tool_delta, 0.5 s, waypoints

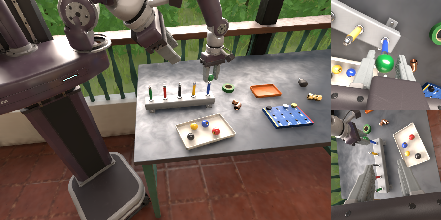R 11 207 455, 51 77 37, 10 38 -92, 41. L 186 447 694, 0 100 0, 94 0 35, 39. Camera 588, -3 68 73, 100 4 0

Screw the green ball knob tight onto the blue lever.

R500500500501500501500 L500500500500500376500
